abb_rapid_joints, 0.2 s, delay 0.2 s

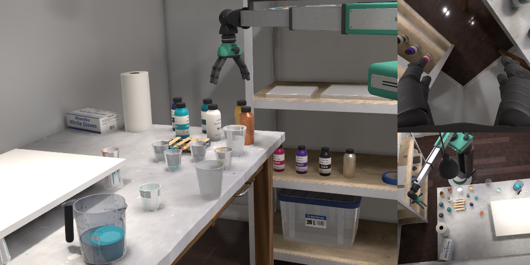R joints -18 201 234 0 -90 -72, 921 280 173, 0 0 -100, 0 100 0, 126, tips 18 -74 147, 18 74 147, -18 74 147, -18 -74 147. Torso joints 889. Camera -1006 1162 511, 90 -34 -26, -37 -93 -5
MoveAbsJ [-17.8,201.3,234.0,0.0,-90.0,-72.2], vmax, fine, tool0;
g_MoveTo 126.1;
Set_thumb [18.4,-73.8,146.7];
Set_index [18.4,73.6,146.7];
Set_middle [-18.4,73.6,146.7];
Set_ring [-18.4,-73.6,146.7];
Set_torso [889.0];

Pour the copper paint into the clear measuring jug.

MoveAbsJ [-18.3,199.5,232.1,0.0,-88.9,-70.7], vmax, fine, tool0;
Set_thumb [18.4,-72.8,146.7];
Set_index [18.4,72.6,146.7];
Set_middle [-18.4,72.6,146.7];
Set_ring [-18.4,-72.6,146.7];
